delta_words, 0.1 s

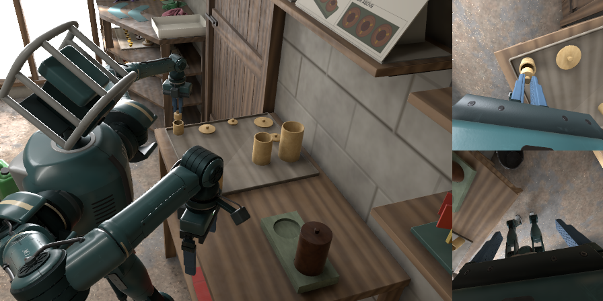R -24 667 588, 0 100 0, -30 0 -95, 110. L -166 900 1542, -1 100 1, 98 1 -20, 13. Base. Camera 1024, 2 58 81, 100 -4 0

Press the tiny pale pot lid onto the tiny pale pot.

R right 0 L down 8 away 1 close 13 B500500500
